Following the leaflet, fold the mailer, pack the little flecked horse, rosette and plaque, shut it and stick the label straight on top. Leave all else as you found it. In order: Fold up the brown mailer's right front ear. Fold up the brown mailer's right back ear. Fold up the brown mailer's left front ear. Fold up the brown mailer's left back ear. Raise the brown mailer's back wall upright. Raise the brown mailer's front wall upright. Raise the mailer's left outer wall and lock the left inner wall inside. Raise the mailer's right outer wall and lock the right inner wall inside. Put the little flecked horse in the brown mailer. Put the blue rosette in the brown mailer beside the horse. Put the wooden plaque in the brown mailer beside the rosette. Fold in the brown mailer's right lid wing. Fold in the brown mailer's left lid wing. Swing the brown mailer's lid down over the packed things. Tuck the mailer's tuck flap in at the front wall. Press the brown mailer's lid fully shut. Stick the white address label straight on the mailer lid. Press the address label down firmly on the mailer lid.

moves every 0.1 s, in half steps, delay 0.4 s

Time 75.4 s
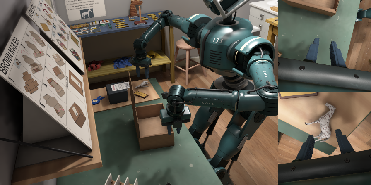C532 R487705628500600500413500550050e532632686 L520685468496597526599500515026e595631435

R498538498500504500500
R498542498
R500540500500502500500
R500538500
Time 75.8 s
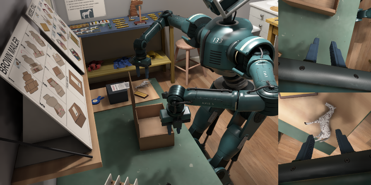C532 R487707628500600500414500551050e531632686 L520685468496597526599500515026e595631435

R500534500
R502522500
hold
hold
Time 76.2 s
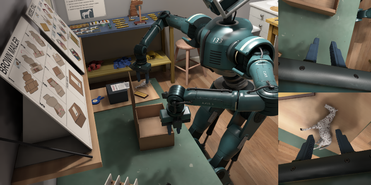C532 R487715628500600500415500552050e529632685 L520685468496597526599500515026e595631435

R498498500500500500472
hold
R500500500
hold
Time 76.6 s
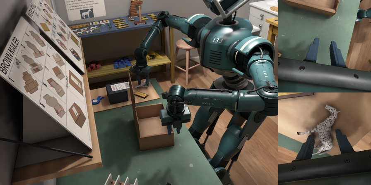C532 R487719628500600500415500552050e527633684 L520685468496597526599500515026e595631435

hold
hold
hold
R500500500500500500496
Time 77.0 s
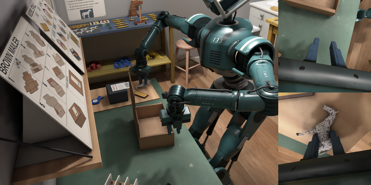C532 R487718628500600500415500552026e527633684 L520685468496597526599500515026e595631435

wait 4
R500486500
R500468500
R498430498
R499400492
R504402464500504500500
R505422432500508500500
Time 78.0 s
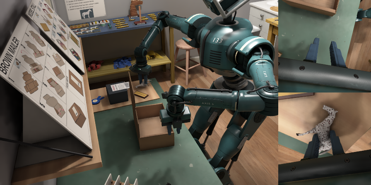C532 R487716628500600500415500552026e528633684 L519685468496597526599500515026e595631435

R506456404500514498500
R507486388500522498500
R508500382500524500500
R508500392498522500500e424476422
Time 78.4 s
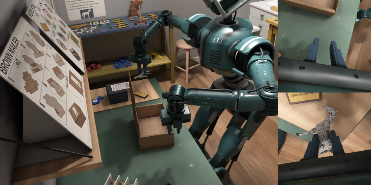C532 R488695620500600500416500555027e527630684 L520685468496597526599500515026e595631435

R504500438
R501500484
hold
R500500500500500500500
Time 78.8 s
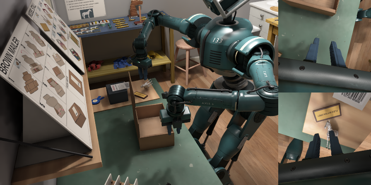C532 R490693596500600500426500568022e508625667 L519685468496597526599500515026e595631435

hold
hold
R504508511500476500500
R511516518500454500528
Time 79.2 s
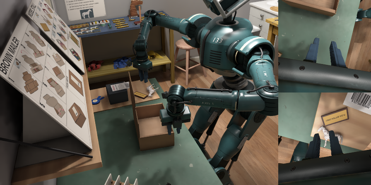C532 R490693593501600500427500569022e507624665 L519685468496597526599500515026e595631435

R515518521500448500500
R513518520500446500500
R513518520500446500500
R512516522500446500500
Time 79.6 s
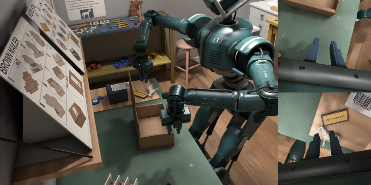C532 R491695595501600500417500555027e508625667 L519685468496597526599500515026e595631435

R513516520500446500500
R513518520500448500500e517500519
R513518520500448500500
R513516520500446500500
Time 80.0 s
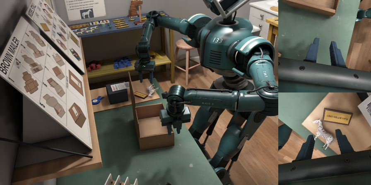C532 R493698599500600500402500522050e510627670 L519685468496597526599500515026e595631435

R513518520500446500500
R513518520500450500500
R508510512500470500500
hold
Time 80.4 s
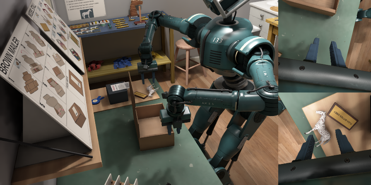C532 R497703605500600500403500476050e515629675 L520685468496597526599500515026e595631435

R500500500500498500500
hold
hold
R498520502
